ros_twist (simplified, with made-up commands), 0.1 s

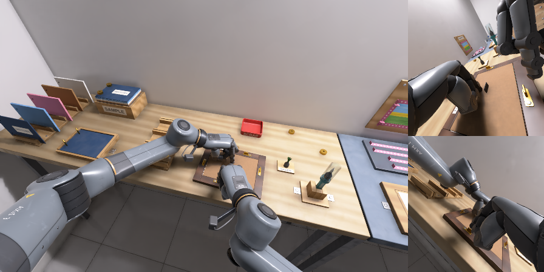R 463 -55 906, 45 18 -87, 88 6 47, 0, tips 25 43 81, 23 46 123, 6 43 75, -13 41 67. L 573 -98 875, -6 -43 -90, -16 90 -41, 0, tips 24 -44 80, 24 -48 124, 6 -44 75, -13 -40 67. Base. Head 0 45. Camera 130 1 1434, 71 0 -70, 0 -100 0

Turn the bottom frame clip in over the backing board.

right_twist: {linear: {x: 0.000, y: 0.000, z: 0.000}, angular: {x: 0.00, y: 0.00, z: 0.00}}
right_gripper: {position: 0.000}
right_thumb: {thumb_x: 0.000, thumb_y: 0.000, thumb_z: 0.000}
right_index: {index_x: 0.000, index_y: 0.016, index_z: 0.002}
right_middle: {middle_x: 0.000, middle_y: 0.000, middle_z: 0.000}
right_ring: {ring_x: 0.000, ring_y: 0.000, ring_z: 0.000}
left_twist: {linear: {x: 0.003, y: -0.002, z: -0.032}, angular: {x: 0.00, y: 0.00, z: 0.00}}
left_gripper: {position: 0.000}
left_thumb: {thumb_x: 0.000, thumb_y: 0.000, thumb_z: 0.000}
left_index: {index_x: 0.000, index_y: 0.000, index_z: 0.000}
left_middle: {middle_x: 0.000, middle_y: 0.000, middle_z: 0.000}
left_ring: {ring_x: 0.000, ring_y: 0.000, ring_z: 0.000}
cmd_vel: {linear: {x: 0.000, y: 0.000}, angular: {z: 0.00}}
head: {pan: 0.00, tilt: 0.00}
